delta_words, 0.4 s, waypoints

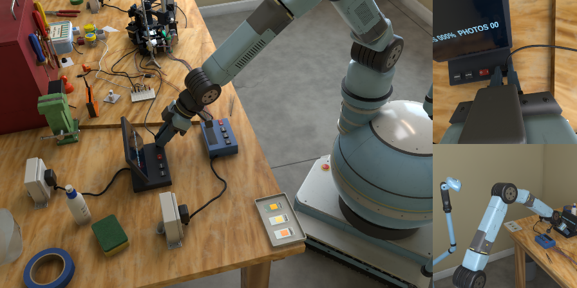R -206 859 875, -62 77 -15, -23 0 97, 15. Camera 904, -3 71 70, 100 4 0

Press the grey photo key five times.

R right 1 up 2 tipaway 0 open 17
